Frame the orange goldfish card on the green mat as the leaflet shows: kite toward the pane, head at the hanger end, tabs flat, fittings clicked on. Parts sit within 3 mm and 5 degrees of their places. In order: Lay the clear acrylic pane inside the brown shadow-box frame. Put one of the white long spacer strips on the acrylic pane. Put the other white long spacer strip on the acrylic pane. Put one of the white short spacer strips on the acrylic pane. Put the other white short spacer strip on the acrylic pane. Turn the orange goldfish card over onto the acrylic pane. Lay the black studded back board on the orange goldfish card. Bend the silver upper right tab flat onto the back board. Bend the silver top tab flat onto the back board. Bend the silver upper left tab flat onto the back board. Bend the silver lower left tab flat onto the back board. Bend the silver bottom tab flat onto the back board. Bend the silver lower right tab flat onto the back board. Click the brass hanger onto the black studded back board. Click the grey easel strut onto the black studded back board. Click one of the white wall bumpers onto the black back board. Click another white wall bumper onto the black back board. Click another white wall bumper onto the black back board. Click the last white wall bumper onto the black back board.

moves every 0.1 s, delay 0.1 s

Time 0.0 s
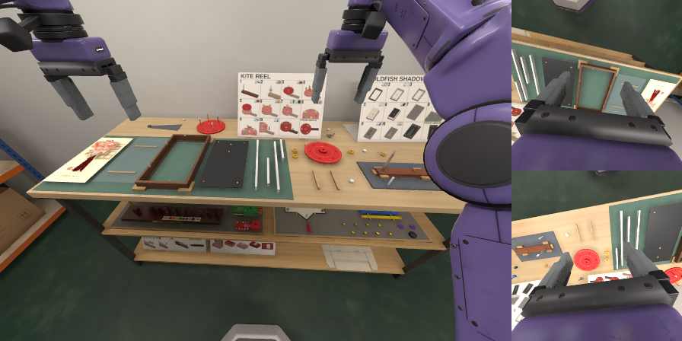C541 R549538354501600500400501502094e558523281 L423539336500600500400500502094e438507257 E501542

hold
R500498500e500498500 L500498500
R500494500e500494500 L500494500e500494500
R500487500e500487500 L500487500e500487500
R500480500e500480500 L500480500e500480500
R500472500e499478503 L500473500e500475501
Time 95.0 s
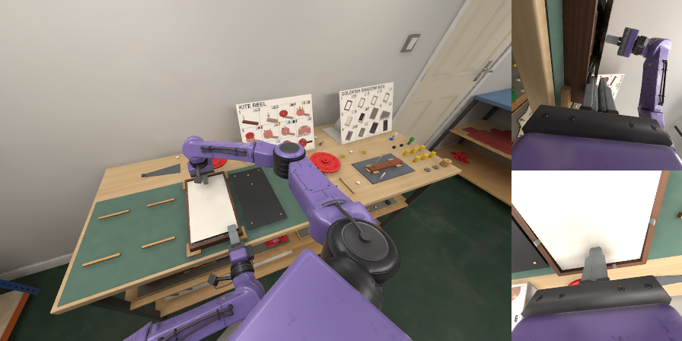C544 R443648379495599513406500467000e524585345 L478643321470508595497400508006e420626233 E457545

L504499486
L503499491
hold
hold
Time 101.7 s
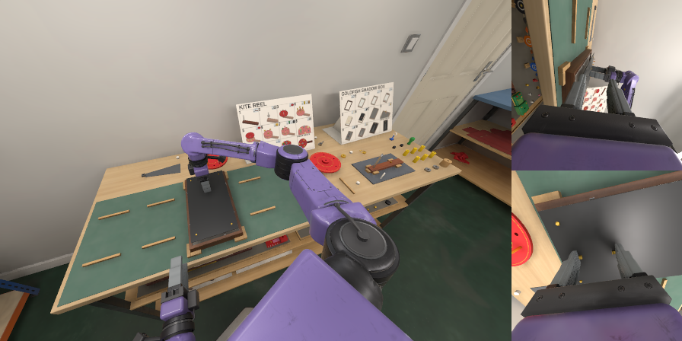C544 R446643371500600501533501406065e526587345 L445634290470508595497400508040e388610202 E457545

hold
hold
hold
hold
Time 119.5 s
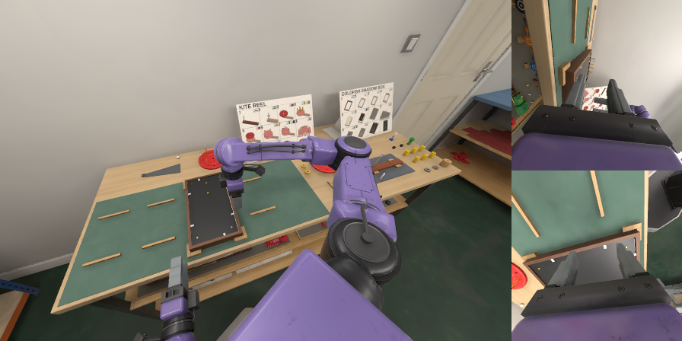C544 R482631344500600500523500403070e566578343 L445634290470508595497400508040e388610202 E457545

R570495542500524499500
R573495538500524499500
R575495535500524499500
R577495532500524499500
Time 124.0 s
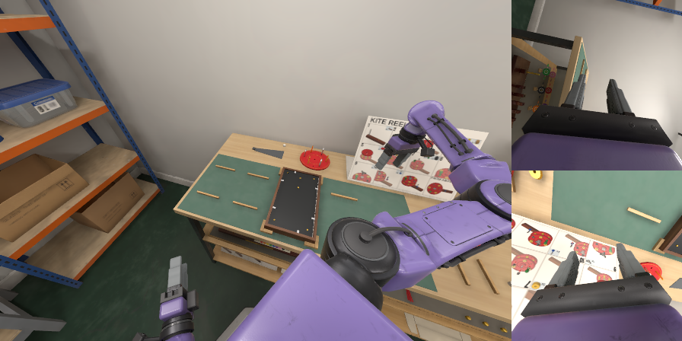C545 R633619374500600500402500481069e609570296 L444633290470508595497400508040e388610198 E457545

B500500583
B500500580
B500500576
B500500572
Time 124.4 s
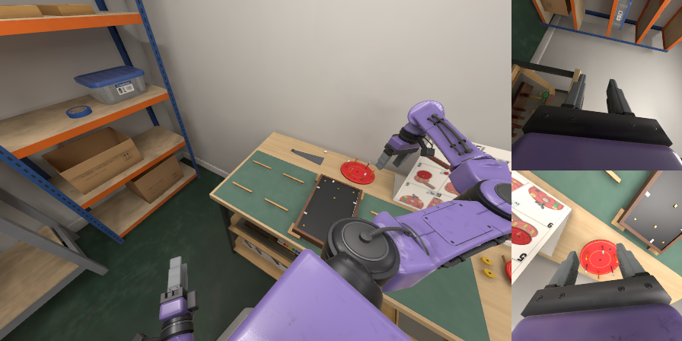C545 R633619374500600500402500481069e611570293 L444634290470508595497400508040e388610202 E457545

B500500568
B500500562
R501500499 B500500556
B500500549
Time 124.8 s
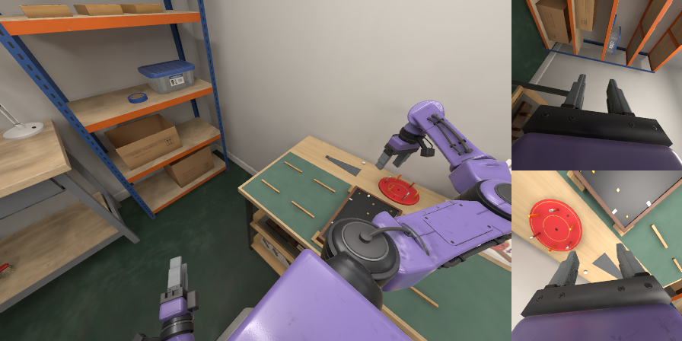C544 R633619374500600500402500481069e612570293 L444634290470508595497400508040e388610202 E457545

B500500542
B500500535
R501500499 B500500527
L500500501 B500500519
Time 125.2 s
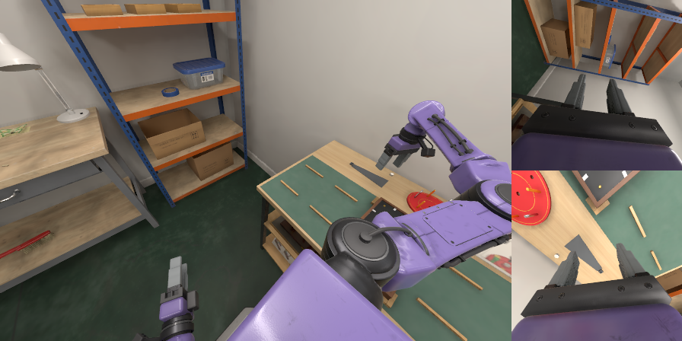C544 R633619374500600500402500481069e611570294 L444634290470508595497400508040e388610200 E457545

B500500510
R501500499 L501500501 B499500502
B494500495
B486500489
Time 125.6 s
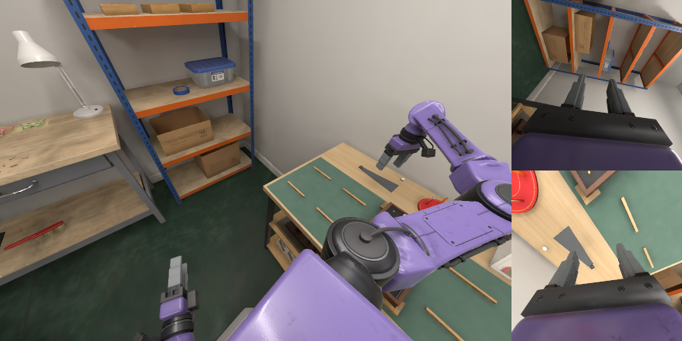C545 R633619373500600500402500481069e612570292 L445634290470508595497400508040e388610202 E457545

B477500484
B469500478
R503499497 L502498498 B462501472
B455501466
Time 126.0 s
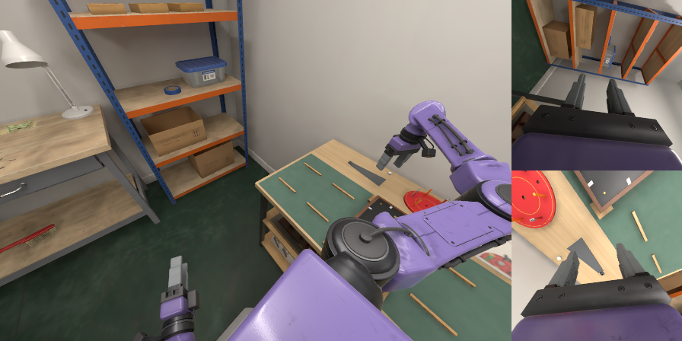C545 R633619373500600500402500481069e612570292 L445634290470508595497400508040e388610202 E457545

B449502464
B443502461
B438502457
B434503455
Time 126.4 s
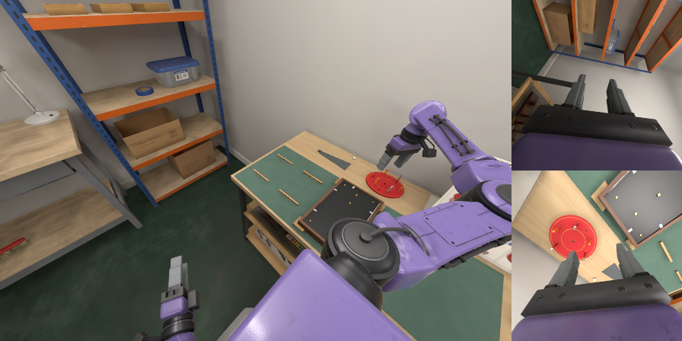C545 R634619373500600500402500481069e612570292 L445633290470508595497400508040e388610202 E457545

B430503451
B428503450
B427503450
R500499498 L500500500 B426504449
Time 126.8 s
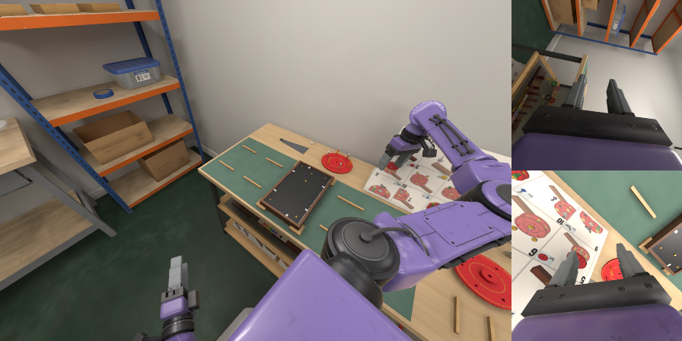C545 R634619373500600500402500481069e615570287 L445633290470508595497400508040e390610201 E457545

B427504449
B428503451
B431503454
B434503455
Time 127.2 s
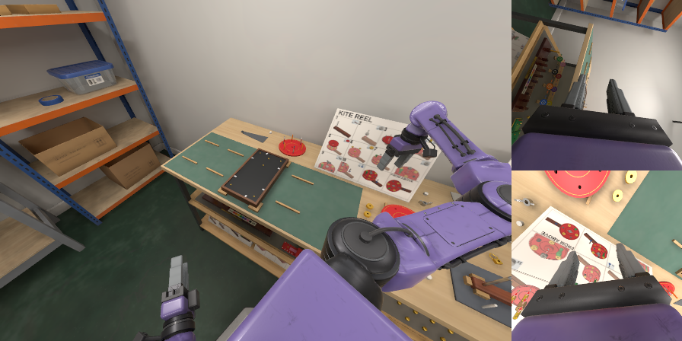C544 R634619373500600500402500481069e611570292 L445633291470508595497400508040e387610202 E457545

B438503457
R499500501 B443502462
B449502466
L498501500 B455502469
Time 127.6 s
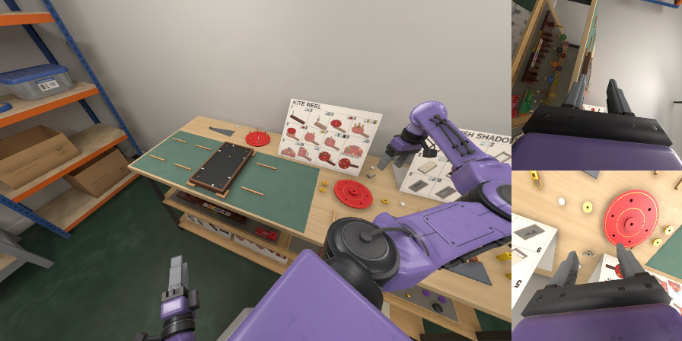C544 R634619373500600500402500481069e611570292 L445633291470508595497400508040e387610203 E457545

B462501473
R498499501 B469501480
B477501485
R497499502 L498500500 B485501490
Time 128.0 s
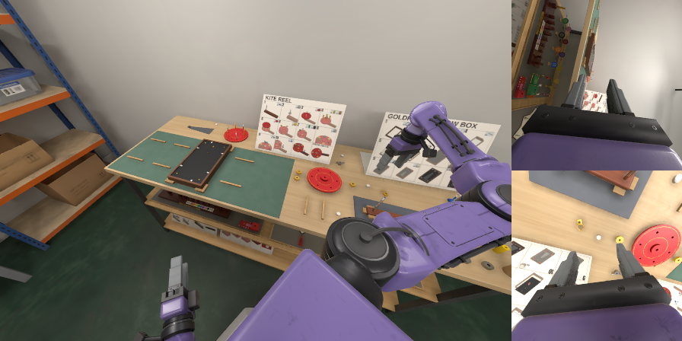C544 R633619373500600500402500481069e611570292 L444633291470508595497400508040e387610203 E457545

hold
L498501501
hold
hold
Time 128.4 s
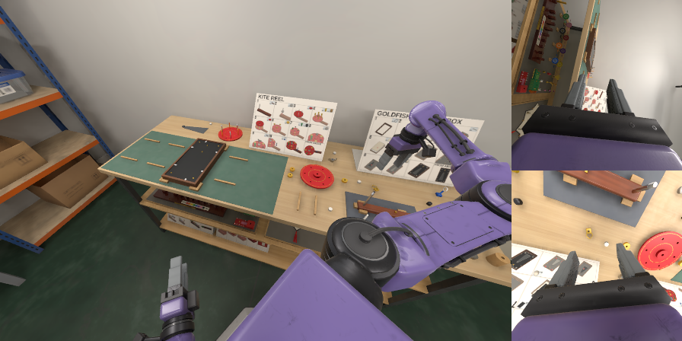C544 R633619373500600500402500481069e611570292 L444633290470508595497400508040e387610202 E457545

hold
L501499499
hold
hold
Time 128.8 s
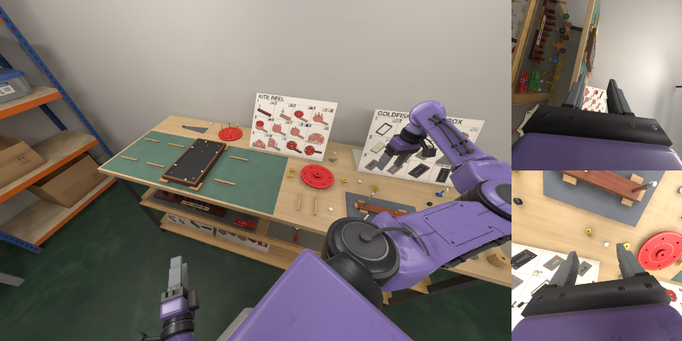C544 R633619373500600500402500481069e611570292 L444633290470508595497400508040e387610202 E457545

R509500495500503500500
R518502490500506500500
R522515488500508500500
R517530490500506500500
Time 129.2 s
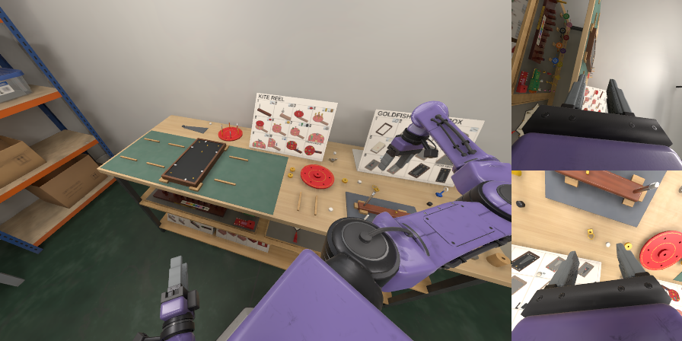C545 R635619373500600500401500483069e612569291 L445634290470508595497400508040e388610202 E457545

R510542495500504500500
R504546498
R501542500e501516500
R500535500
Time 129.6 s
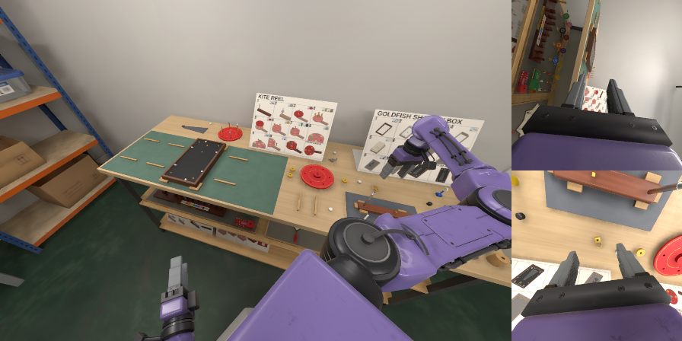C544 R640629370500600500401500490069e612573291 L445633290470508595497400508040e388610202 E457545

R500522500
hold
hold
hold
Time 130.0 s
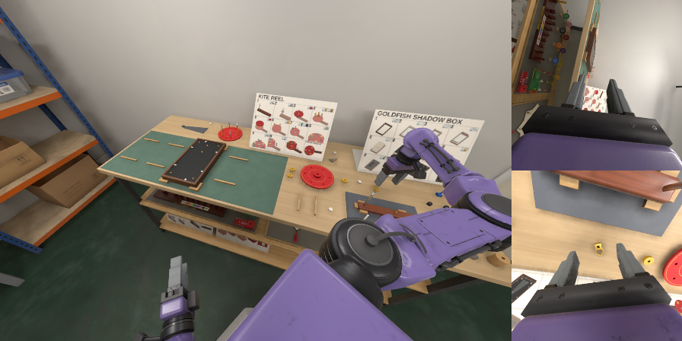C544 R640641370500600500400500490069e612576291 L445633290470508595497400508040e388610202 E457545

hold
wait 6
R499511499500499500462
R499523500
R499531500
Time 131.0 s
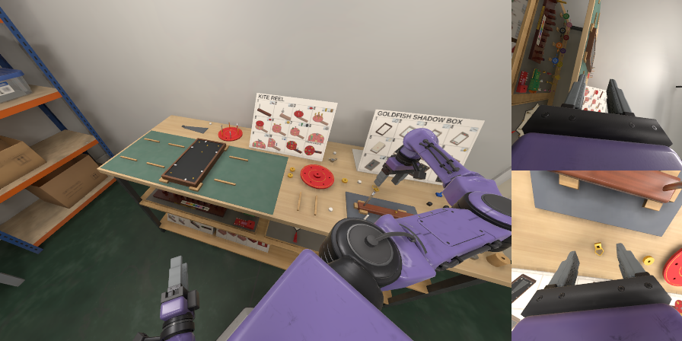C544 R640641370500600500401500490061e612577291 L445633290470508595497400508040e388610202 E457545

R500532500
R500529500
R499524499
R499515500
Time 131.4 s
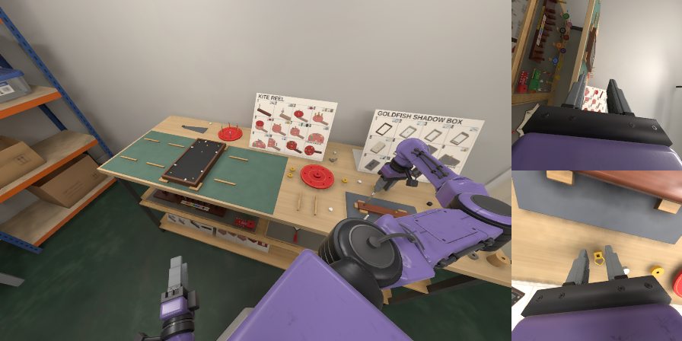C545 R640652369500600500401500489031e612579292 L445633290470508595497400508040e388610202 E457545

hold
hold
hold
R500499500500499500468
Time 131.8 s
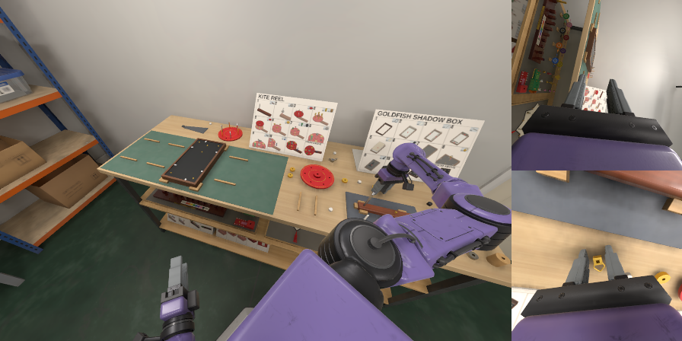C544 R640656370500600500401500489031e611581293 L445633290470508595497400508040e388610202 E457545

hold
hold
R500500500
Re500504499
hold
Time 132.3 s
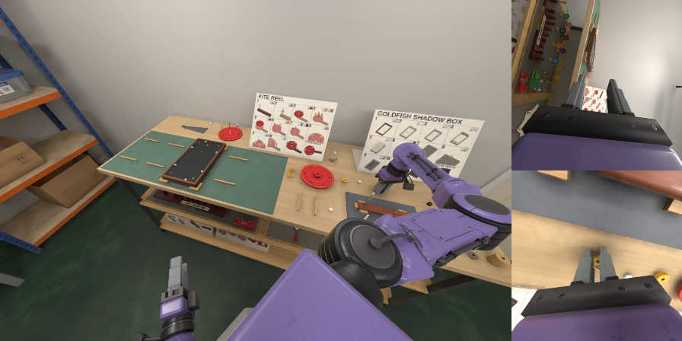C544 R640656370500600500401500488015e611581293 L445633290470508595497400508040e388610202 E457545

hold
hold
hold
R500485499
R500470500
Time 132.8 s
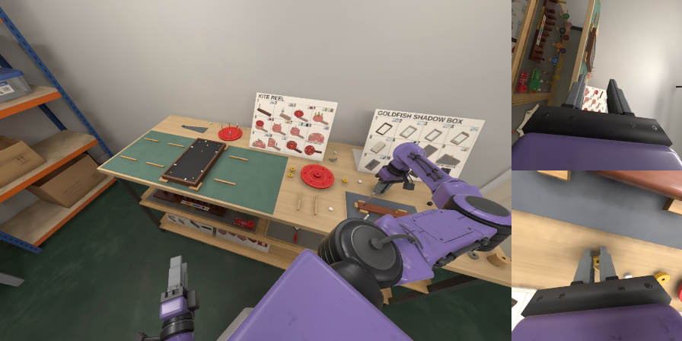C544 R640655370500600500401500488015e611581293 L445633290470508595497400508040e388610202 E457545

R499452500
R496444500500501500500
R483445503500504500500e502482494
R465453507500507500500
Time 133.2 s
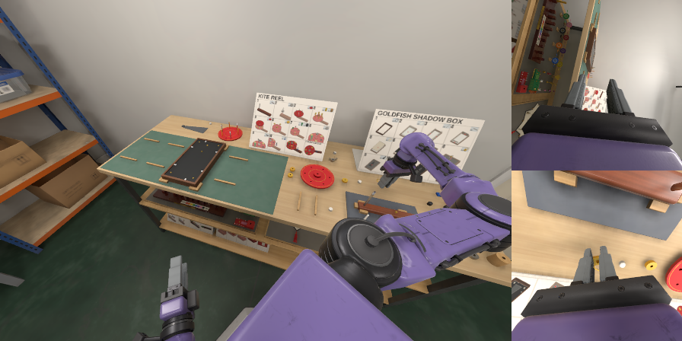C544 R640642370500600500401500489015e612576291 L445633290470508595497400508040e388610202 E457545

R445469512499511500500
R430483514499514500500
R421493516499516501500
R418496516500517501500e495489516
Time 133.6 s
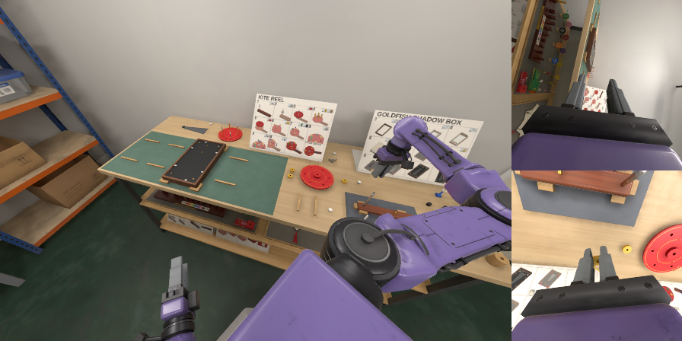C544 R625631373501600500400501500015e612571290 L445634290470508595497400508040e388610202 E457545

R417497516500517501500e493492522
R417498516500516501500e491494527
R417498516499516501500e489496531
R418498516499516501500
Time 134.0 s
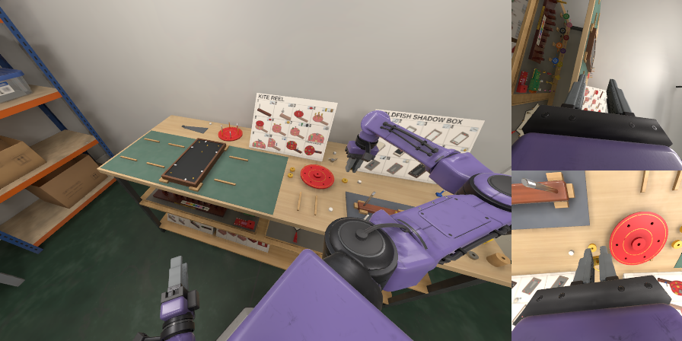C544 R597629379501600500402501519015e610567296 L445633290470508595497400508040e388610202 E457545

R418497516500517501500
R418497516500517501500
R418497516500517500500
R421497516500516500500
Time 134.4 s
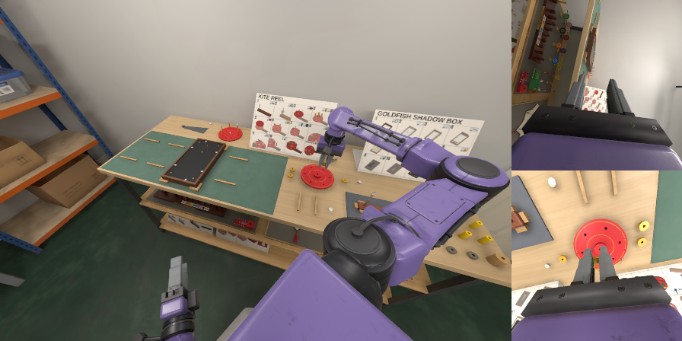C544 R569628384500600500407500538015e605567309 L445634290470508595497400508040e388610202 E457545

R432497514500514500500
R447498511501511501500
R468498506
hold
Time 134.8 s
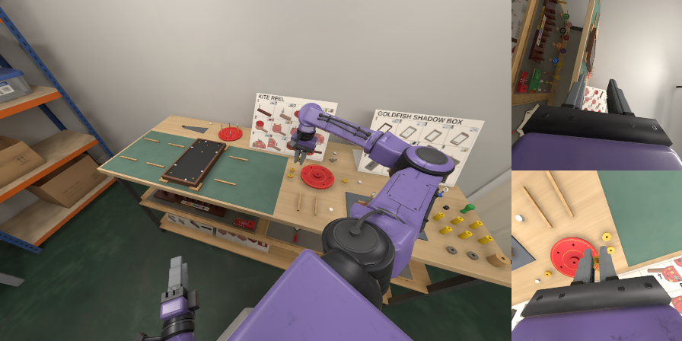C545 R546627389501600499415501553015e596572322 L445634290470508595497400508040e388610202 E457545

R496499500500501500500
hold
hold
hold
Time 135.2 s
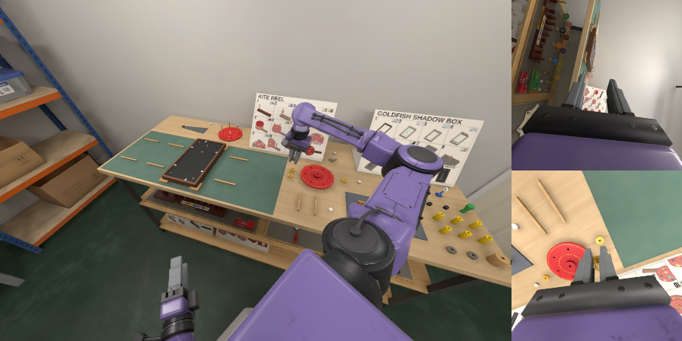C544 R542627390500600500417500555015e594573325 L445634290470508595497400508040e388610202 E457545

R500500500 B502500502
B510500505
B521500509
B532500510
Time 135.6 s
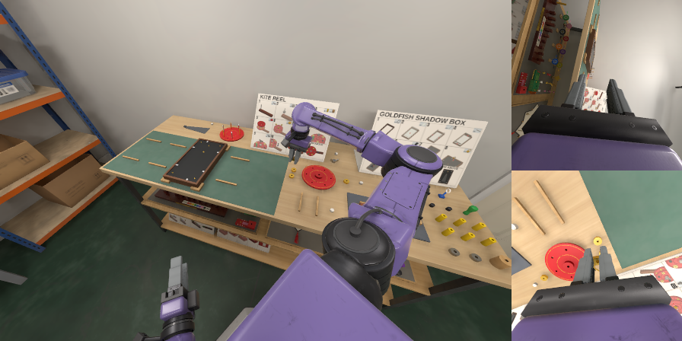C544 R542627390500600500417500555015e592573326 L444633290470508595497400508040e387610202 E457545

B542500511
B552500516
B559500520
R498500501 B563500524
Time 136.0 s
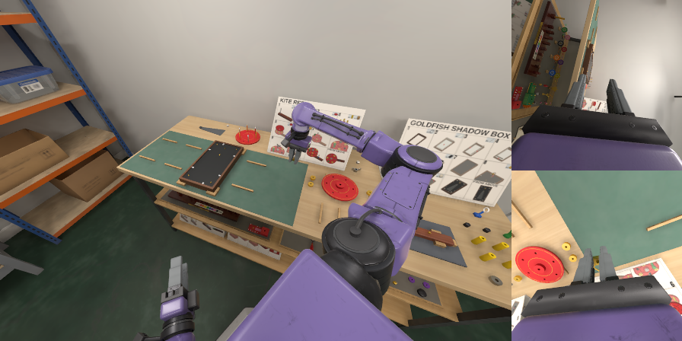C544 R542627390500600500417500555015e593573325 L444633290470508595497400508040e387610202 E457545

B566500527
B568500530
B568500531
B565500531
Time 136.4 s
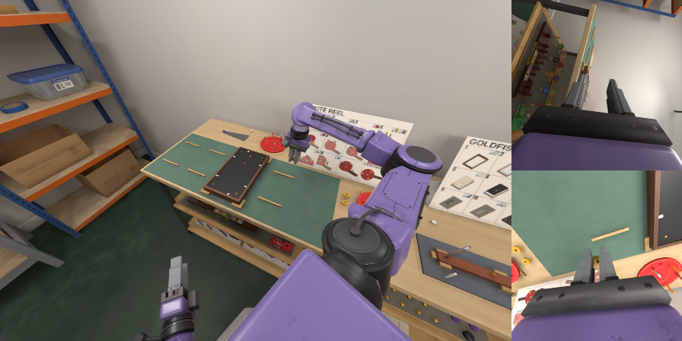C544 R542627390500600500417500555015e594573325 L445634290470508595497400508040e388610202 E457545

L499500499 B560500530
B553500528
B545500525
B536499520
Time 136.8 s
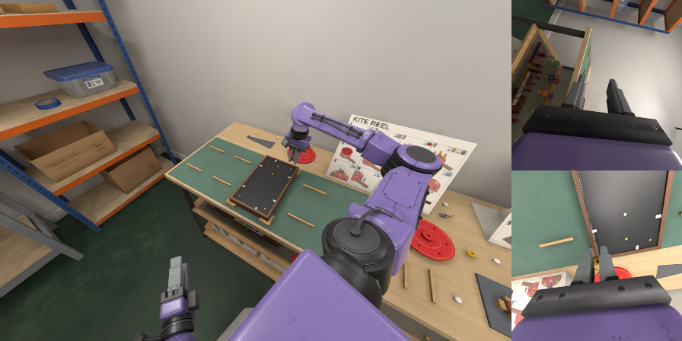C545 R542627390500600499417501555015e592573327 L445634290470508595497400508040e386610202 E457545

B525499514
R502499498 L502499499 B513499509
hold
hold
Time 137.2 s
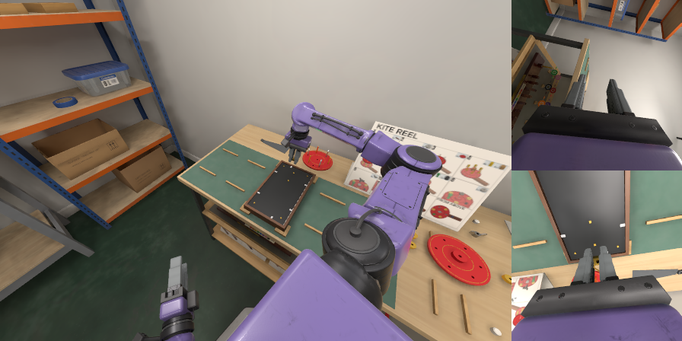C545 R542627390501600499417501555015e594573324 L445634290470509595497400508040e388610201 E457545

hold
hold
hold
L500500500
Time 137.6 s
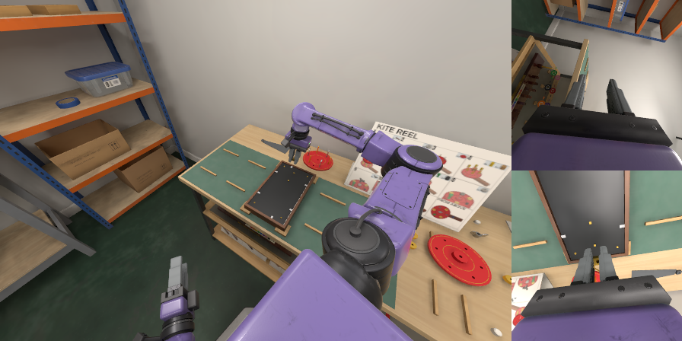C544 R542627390500600500417500555015e594573325 L444634290470508595497400508040e388610202 E457545

hold
hold
hold
hold
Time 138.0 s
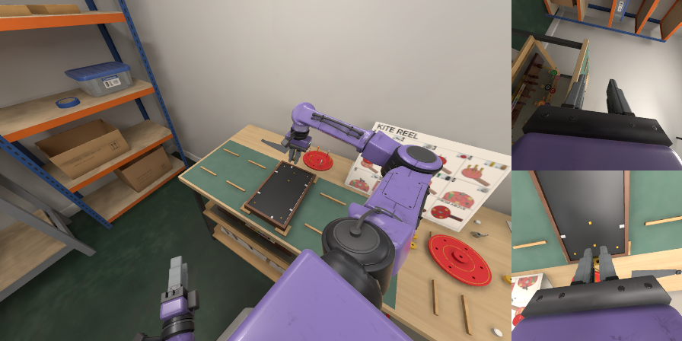C544 R542627390500600500417500555015e594573325 L445634290470508595497400508040e388610202 E457545

R504510501 B500500500
R508521502500501500500
R508532502
R505535502
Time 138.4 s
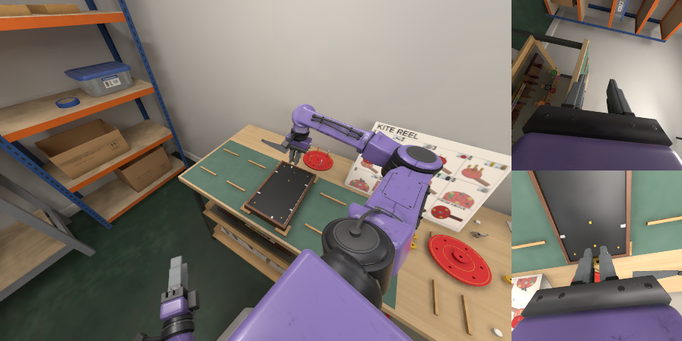C544 R543630391500600500417501555015e594573325 L445634290470508595497400508040e388610202 E457545

R502526501
R501514500
hold
R500500499
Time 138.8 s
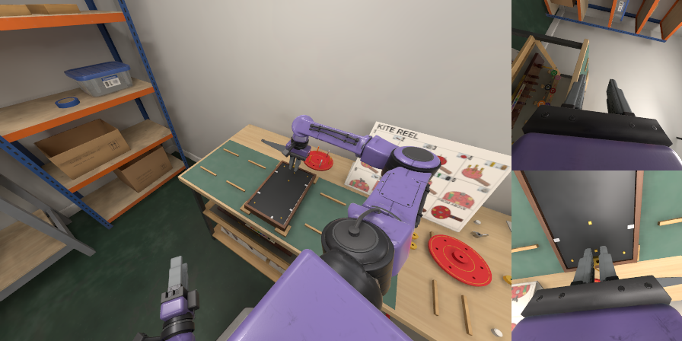C545 R544639391500600499417501556015e594574324 L445634290470508595497400508040e388610202 E457545

hold
hold
hold
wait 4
R501508500
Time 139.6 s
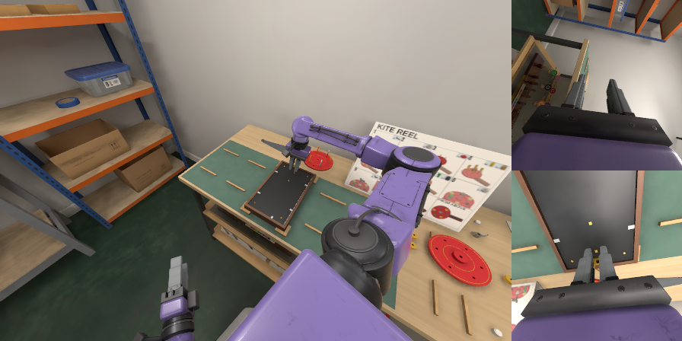C544 R544639391500600500417500556015e594574324 L445634290470508595497400508040e388610202 E457545

R502515499
R502521499
R502520499
R502516500
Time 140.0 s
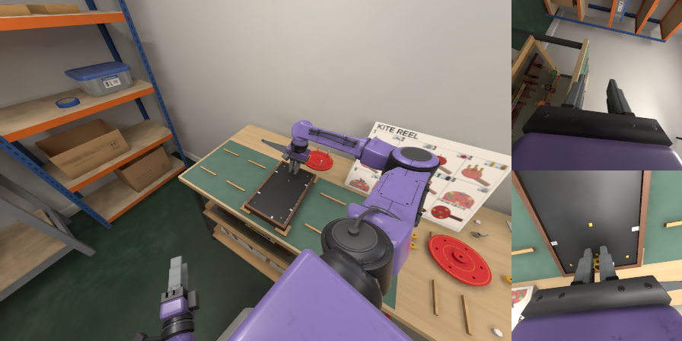C544 R544643391500600499417500556015e594574325 L445634290470508595497400508040e388610202 E457545

R501512499
R500508500
R500507500501500500500
hold
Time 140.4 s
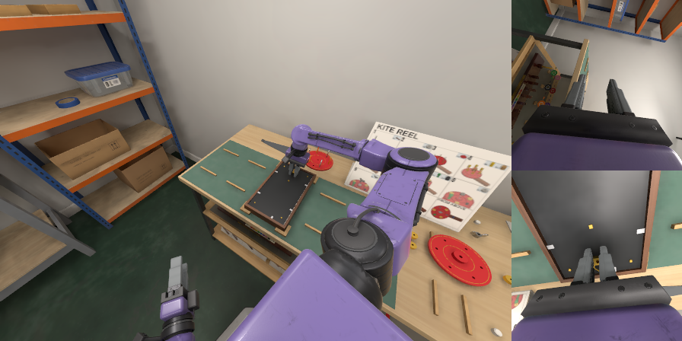C544 R545648391500600500417500556015e594574325 L445634290470508595497400508040e388610202 E457545

hold
hold
hold
R500501501
R500500501500500500515
